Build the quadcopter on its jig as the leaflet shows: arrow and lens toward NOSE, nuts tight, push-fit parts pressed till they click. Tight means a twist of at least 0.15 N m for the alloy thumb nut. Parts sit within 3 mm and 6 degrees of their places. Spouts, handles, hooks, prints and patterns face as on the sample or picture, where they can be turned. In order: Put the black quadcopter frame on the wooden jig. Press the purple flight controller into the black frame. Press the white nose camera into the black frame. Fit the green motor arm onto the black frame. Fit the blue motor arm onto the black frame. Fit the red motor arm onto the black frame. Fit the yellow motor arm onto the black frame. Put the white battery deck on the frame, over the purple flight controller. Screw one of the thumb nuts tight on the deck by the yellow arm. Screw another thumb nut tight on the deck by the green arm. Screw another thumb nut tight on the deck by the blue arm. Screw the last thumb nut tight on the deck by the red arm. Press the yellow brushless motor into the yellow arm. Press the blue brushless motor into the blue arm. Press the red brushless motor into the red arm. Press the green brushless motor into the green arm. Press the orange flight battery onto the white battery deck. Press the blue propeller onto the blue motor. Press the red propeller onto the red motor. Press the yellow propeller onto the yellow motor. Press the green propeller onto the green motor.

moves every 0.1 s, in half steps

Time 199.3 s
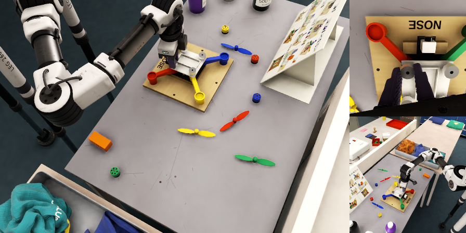C560 R484705414500600501536500593020e422654348

R500502500500614500500e500494500
R500502500500612500500
R500502500500612500500e500496500
R500502500500612500500
R500502500500612500500e500494500
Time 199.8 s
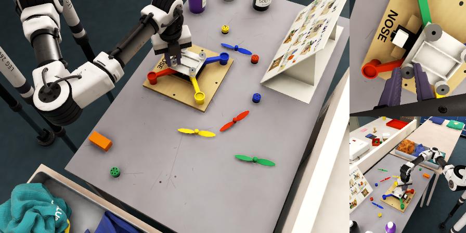C560 R484705414499600500599501514020e422653348

R500502500500612500500
R500502500500612500500e500494500
R502502501500612500500
R502500501500612500500e498492499
R502500501500612500500
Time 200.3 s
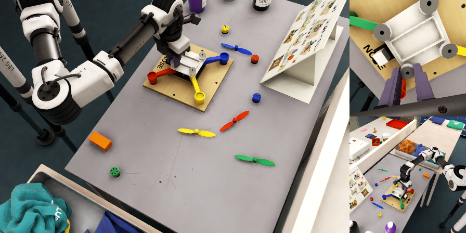C560 R484705414499600501562501422020e422652348

R500500500500612500500
R500500500500612500500e498494499
R500500500500612500500
R500500500500612500500e498492499
R500500500500612500500
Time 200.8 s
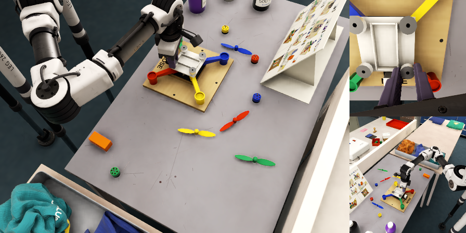C560 R484705414499600501463501407020e422650348

R500500500500612500500e501488503
R500500500500612500500
R500500500500612500500
R500500500500612500500
R500500500500610500500e498484499
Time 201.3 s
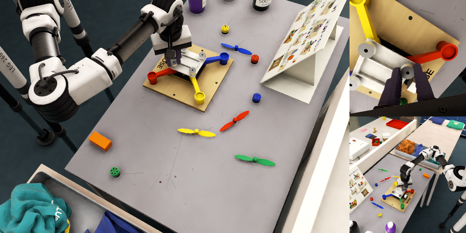C560 R484705414500600501401500485020e421649348

R500500500500600500500
R500500500500584500510
R500498500500550500509
R500498500500518500500
hold
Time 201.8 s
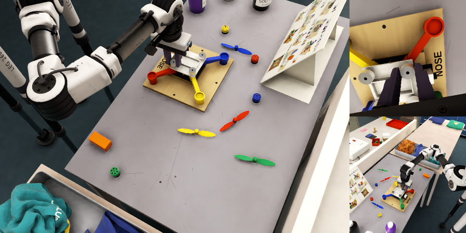C560 R484705414500600501410499544030e421646348

R500500500
hold
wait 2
R500500500500464500500
R500500500500426500500e500502500
R500500500500402500500
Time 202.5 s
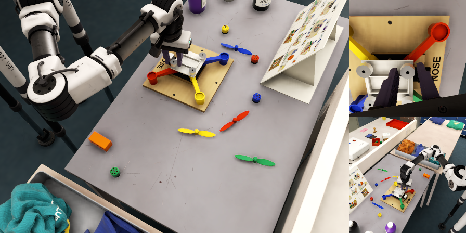C560 R484705414500600501402499519029e421647348

R500500500500390500500
R500500500500384500500e502508501
R500500500500384500500
R500500500500384500500
R500500500500384500500e502506501
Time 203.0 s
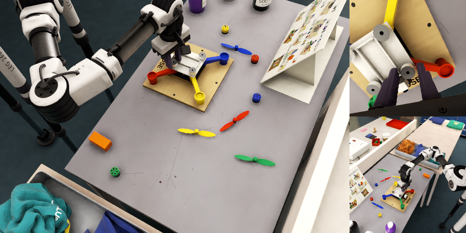C560 R484705414500600501435500424029e421650348

R500500500500384500500
R500500500500382500500e502506501
R500500500500382500500
R500500500500384500500e502506501
R500500500500384500500
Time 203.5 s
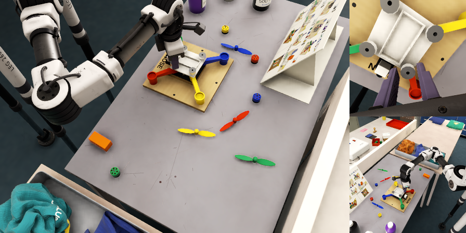C560 R484705414499600501538501407029e422652348

R500500500500384500500e501502498
R500500500500384500500
R500500500500384500500e501500498
R500500500500384500500
R500500500500384500500
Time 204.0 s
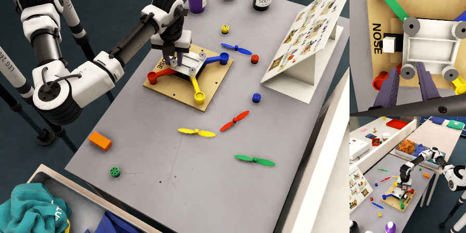C560 R484705414499600501600501490029e422653348

R500500500501382498500e496506498
R500500500501382498500
R500500500500384500500e502502501
R500500500500384500500
R500500500500384500500e502504501
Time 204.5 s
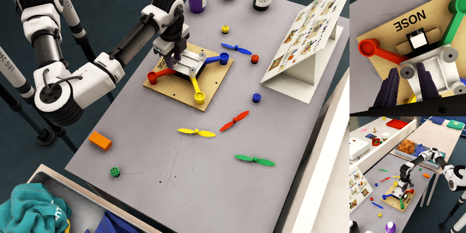C560 R484705414499600501555500584029e422655348

R500500500500384500500e500500500
R500500500500384500500
R500502500501386498500
R500502500501396498500e496504498
R500500500500412500471
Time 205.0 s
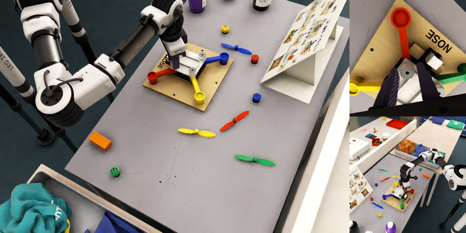C560 R484705414500600501455499589029e422656348

R500498500500446500500
hold
hold
hold
hold
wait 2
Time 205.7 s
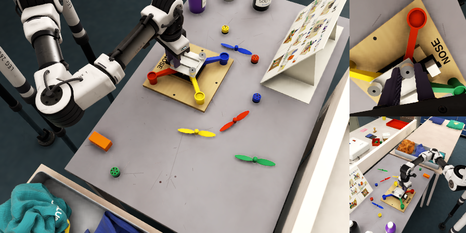C560 R484705414500600501435499576021e422656348

R498500499500536500500
R498500499500574500500e498494499
R500500500500598500500
R500502500499612502500
R500502500500616500500e500496500
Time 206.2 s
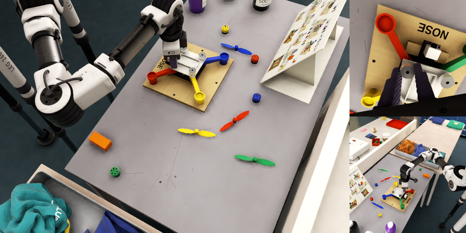C560 R484705414500600501508499600021e422656348

R499502502500616500500
R499502502500616500500e500494500
R499502502500616500500
R499502502500616500500
R499502502500618500500e502492501
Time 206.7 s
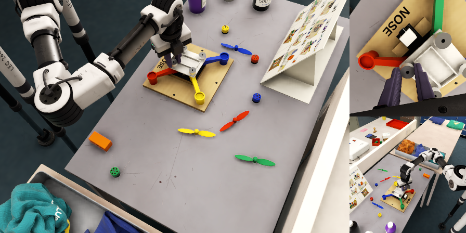C560 R484705414500600501592500539021e422655348

R499502502500618500500
R499502502502616501500e498490499
R499502502502616501500
R500502500500616500500
R500502500500616500500e502498501
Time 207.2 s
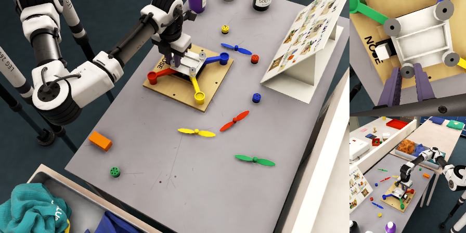C560 R484705414499600501578501437021e422653348

R502502501500618500500
R502502501500618500500e502494501
R502502501500616500500
R502502501500616500500e500490500
R502502501500618500500
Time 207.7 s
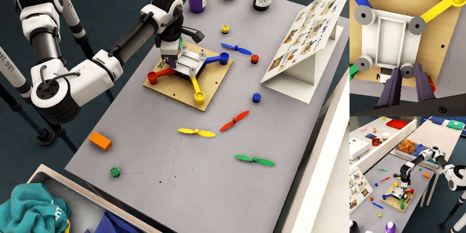C560 R484705414499600501480500402021e422651348

R502502501500618500500
R501502498500616500500e496490498
R501502498500616500500
R501502498500618500500
R502502501500618500500e500492500
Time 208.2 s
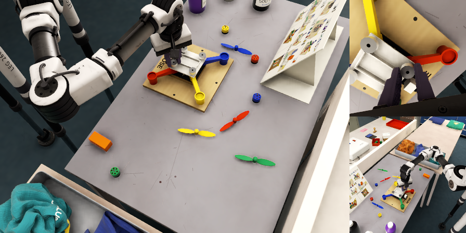C560 R484705414499600501404499473021e422649348

R502502501500614500500
R500502500500604500500
R500502500500588500510e498494499
R500502500500552500508
R500502500500518500500
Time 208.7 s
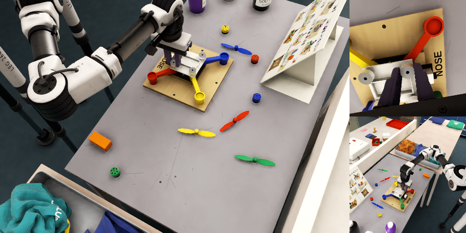C560 R484705414499600501411499545021e422647348

hold
hold
hold
hold
hold
R500500500500464500500
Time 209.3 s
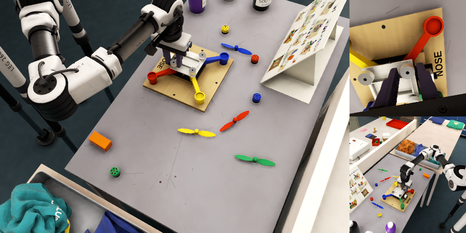C560 R484706414499600501409499542029e421647348

R500500500500426500500e502506501
R500500500500402500500
R500500500500390500500e502506501
R500500500500384500500
R500500500500384500500e500502500
